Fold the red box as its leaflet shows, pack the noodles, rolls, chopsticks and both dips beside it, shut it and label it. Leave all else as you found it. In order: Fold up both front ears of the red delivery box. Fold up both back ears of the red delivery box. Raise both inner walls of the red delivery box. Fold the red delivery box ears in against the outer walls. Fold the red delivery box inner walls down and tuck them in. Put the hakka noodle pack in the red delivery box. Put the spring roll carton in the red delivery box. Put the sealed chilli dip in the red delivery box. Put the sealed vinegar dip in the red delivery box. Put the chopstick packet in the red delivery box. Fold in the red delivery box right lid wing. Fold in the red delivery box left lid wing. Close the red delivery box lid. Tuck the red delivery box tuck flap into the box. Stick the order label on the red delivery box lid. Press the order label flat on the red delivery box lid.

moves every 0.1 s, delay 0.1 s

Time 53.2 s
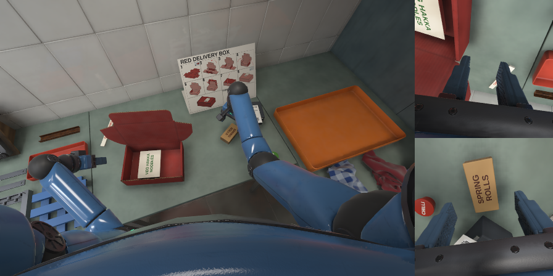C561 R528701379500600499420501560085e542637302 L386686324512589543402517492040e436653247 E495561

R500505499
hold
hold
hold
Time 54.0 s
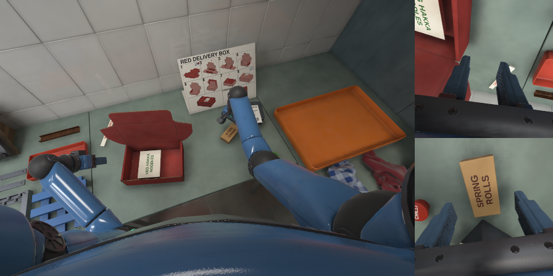C561 R528704380500600500420501560085e542637302 L386686325512589543402518492040e437653248 E495561

hold
hold
R500516498
R499531497500501501500
R499536497
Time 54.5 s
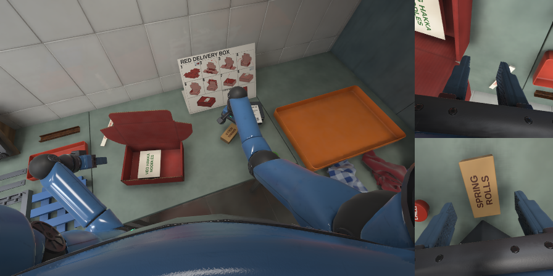C561 R528709379500600499420501560085e542637302 L386686325512589544402518492040e437653248 E495561

R499533499
R499520500501500500500
R500506500
hold
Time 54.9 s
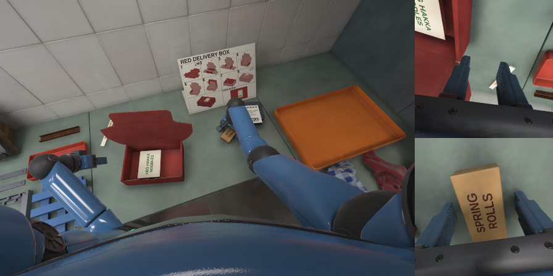C561 R528721379500600500421500561085e541635305 L386686325512589543402517492040e437653247 E495561

R500499499500500500464
hold
hold
hold
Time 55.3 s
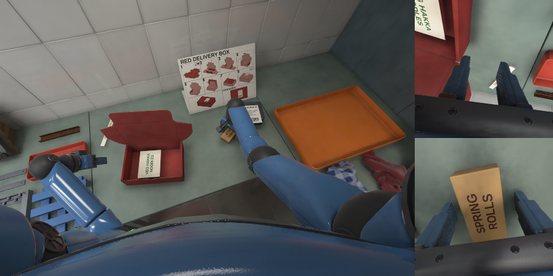C561 R528720379500600500421500561075e541635305 L386686325512589544402518492040e437653248 E495561

hold
hold
hold
hold
R500472500
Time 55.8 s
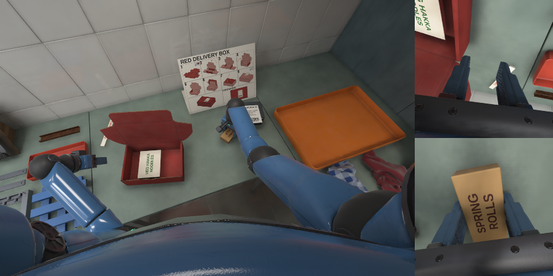C561 R528720379500600500421500561054e541635305 L386686325512589543402518492040e437653248 E495561

R500445499
R494439490
R485447478
R473466464
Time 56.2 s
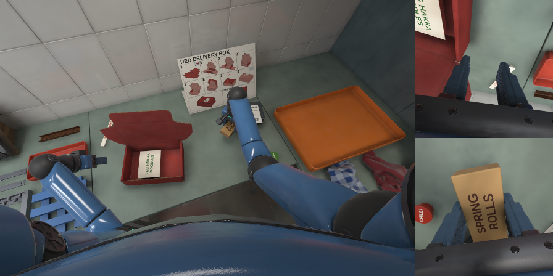C561 R524697374500600501421499561054e541641296 L386686325512589543402518492040e437653248 E495561

R464487452
R460498446
R459500445
R456500448500497501500
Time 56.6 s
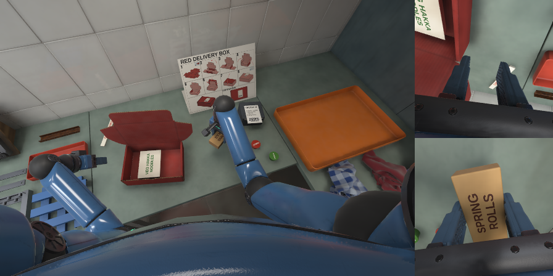C561 R508693352500600501421500561054e539648279 L386686325512589543402518492040e437653248 E495561

R452500453500493501500
R445500467499484500500
R437499483499475500500
R432499493500470500500
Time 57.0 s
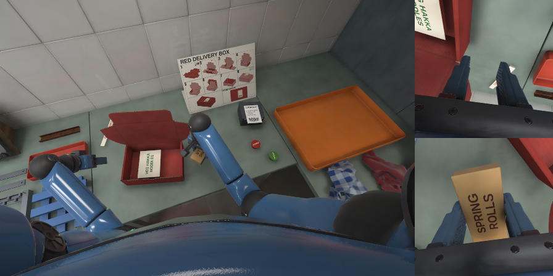C561 R484693338500600500409500540054e532648275 L386686325512589544402517492040e436653248 E495561

R431501496500469501500
R437511497500471501500
R446524497500474501500
R466542498500483501500
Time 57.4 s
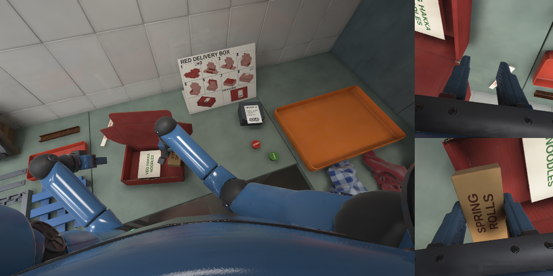C561 R457699336500600500400500498054e517640282 L386686325512589543402517492040e437653248 E495561

R486555499
R497543499
R500521500501499501500
R500511500
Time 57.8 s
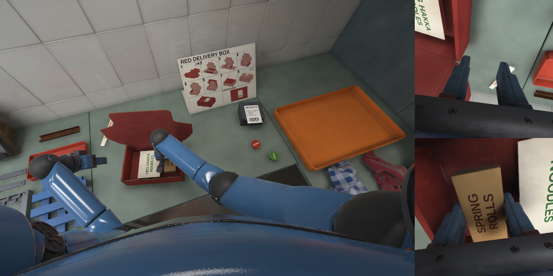C561 R454717335500600500400500492054e512637285 L386686325512589543402517492040e437653247 E495561

R500509500
R500505500
hold
hold
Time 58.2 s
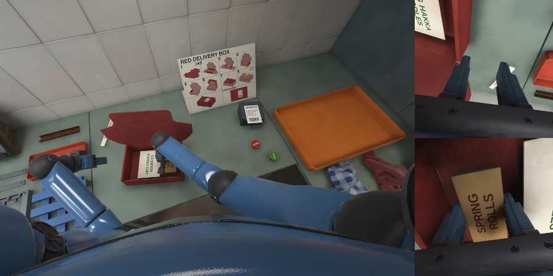C561 R454719336500600500400500492054e512636285 L386686325512589544402518492040e437653248 E495561

R501500500500500500510
R501500500500500500509
hold
hold
hold
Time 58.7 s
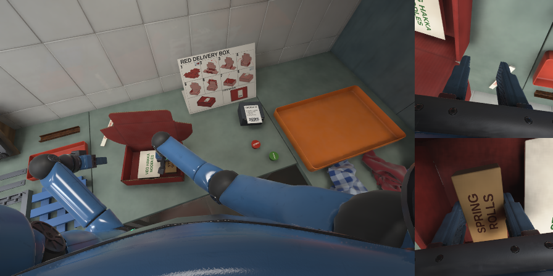C561 R454719336500600500400500492059e511636285 L386686325512589543402518492040e437653248 E495561

hold
hold
hold
R500497499
R500477499
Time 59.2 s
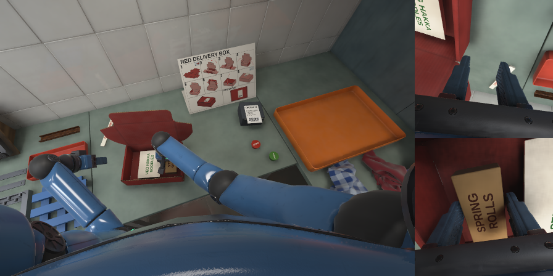C561 R454719336500600500400500492063e512637285 L386686325512589543402518492040e437653248 E495561

R500453500
R500441500
R504442500500500500514
R527463506
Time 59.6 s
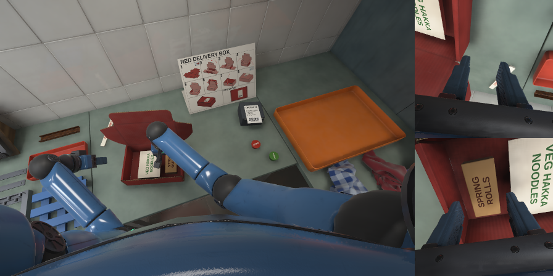C561 R454696336499600501400499492063e515639283 L386686325512589544402518492040e437653248 E495561

R553487513502500499500
R567500516503501499500
R570501516503500500500
R569501516503500500500
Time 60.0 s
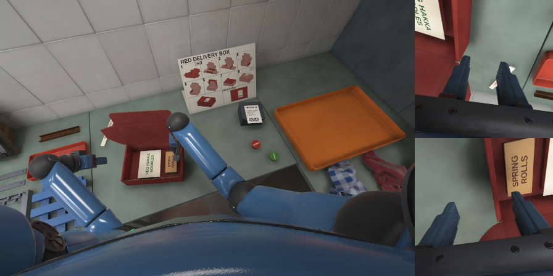C561 R480692342499600505400499492077e530647277 L386686325512589544402518492040e437653248 E495561

R568501516504500499500
R568501516504500499500
R568501516503500500500 L499500500
R569501516503500500500
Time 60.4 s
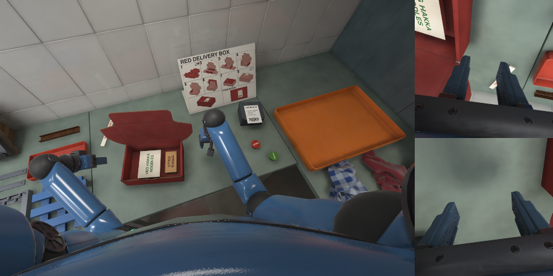C561 R510693350498600510400499492077e542650272 L386686325512589544402518492040e437653248 E495561

R569501516504500499500
R569501516504500499500
R569501516503500499500
R567508515503501499500
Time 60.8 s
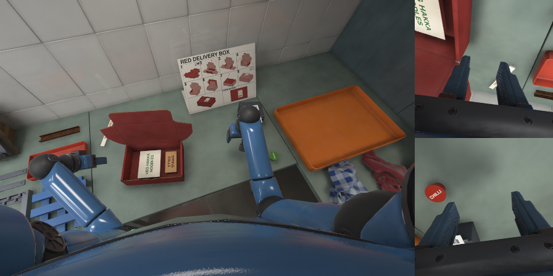C561 R540693357498599514400499492077e549651270 L386686325512589544402518492040e436653248 E495561

R562516514503501499500
R545524509502500499500
R525528504
R511519501
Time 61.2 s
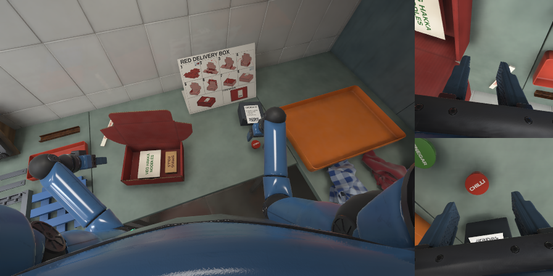C561 R559703361498599517400499492077e553651272 L386686325512589544402517492040e436653248 E495561

hold
hold
R500500499
hold
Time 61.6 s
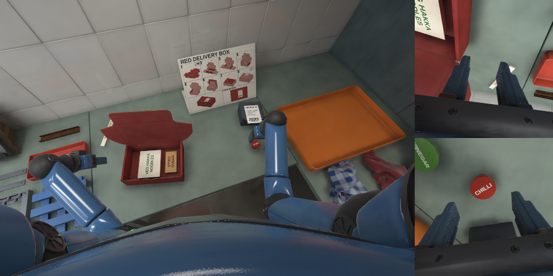C561 R560704361498598517400500492077e553651271 L386686325512589544402518492040e437653248 E495561

hold
R500513501
R499526502
R499530502
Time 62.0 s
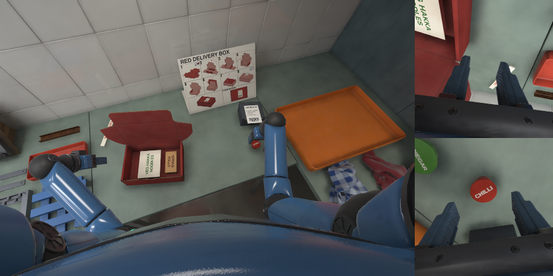C561 R560710361498598517400500492077e553651272 L386686325512589544402518492040e437653248 E495561

R499528501
R500522500
R500515500
R500508500
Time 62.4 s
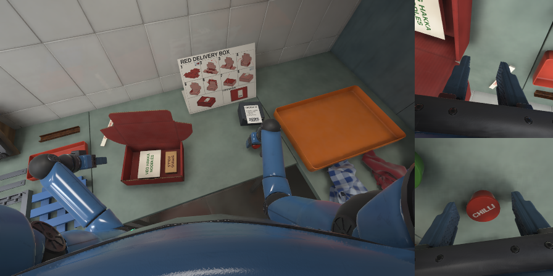C561 R560721362498598517400500492077e553650273 L386686325512589543402518492040e437653248 E495561

R500502500
hold
R500499500500500500464
hold
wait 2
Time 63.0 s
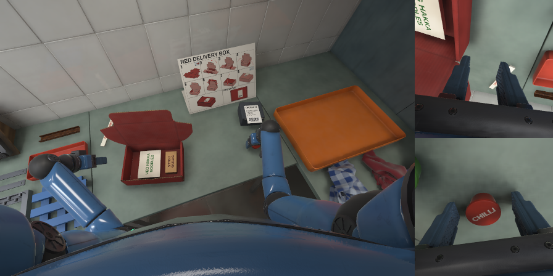C561 R560721362498598517400500492077e553650273 L386686325512589543402518492040e437653248 E495561

hold
hold
hold
hold
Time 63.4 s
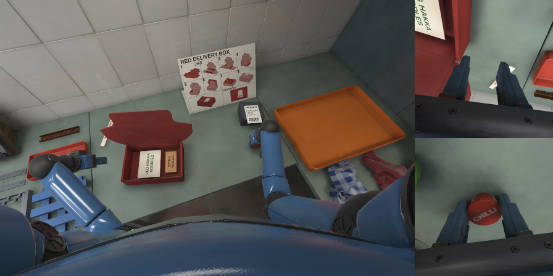C561 R560721362498598517400500492046e553650273 L386686325512589544402518492040e437653248 E495561

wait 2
R500472500
R499445499
R489439497
R476447495
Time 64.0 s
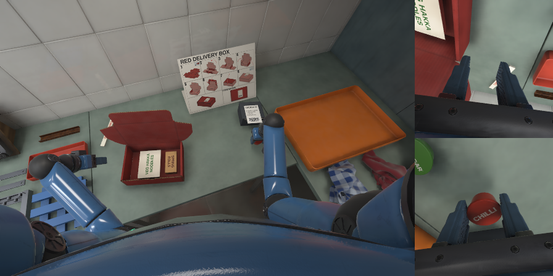C561 R558703361498598518400500492046e553651271 L386686325512589543402517492040e436653248 E495561

R458468492
R443488489
R436497487
R435499487
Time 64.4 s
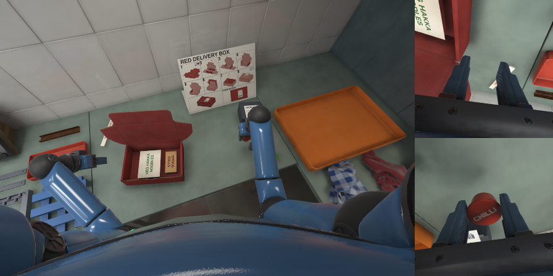C561 R536694357499598517400500492046e548651269 L386686325512589543402517492040e437653248 E495561

R435500487
R435500487
R435499487
R435499487
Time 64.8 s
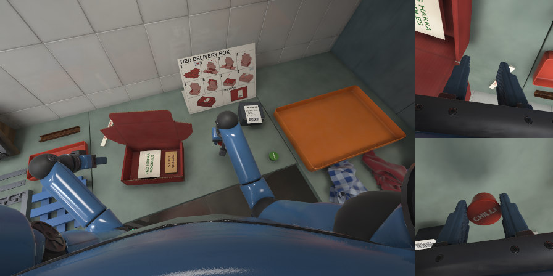C561 R507694351499598518400501492046e542651270 L386686325512589543402517492040e437653248 E495561

R435500487
R435500487
R435499487
R435499488
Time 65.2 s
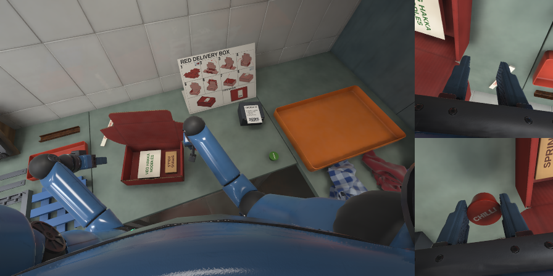C561 R479694345499598517400501492046e531648275 L386686325512589543402517492040e437653248 E495561

R436502488
R439508488
R457528491
R476545495
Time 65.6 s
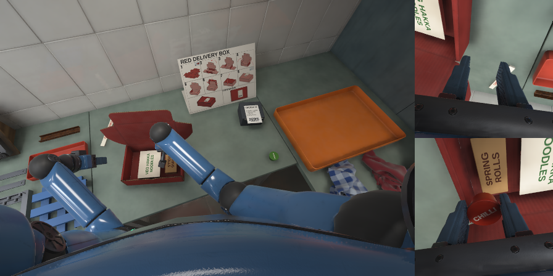C561 R455700341500598517400501492046e517641279 L386686325512589543402517492040e437653248 E495561

R491537497
R498518499
R500511499
R500509500
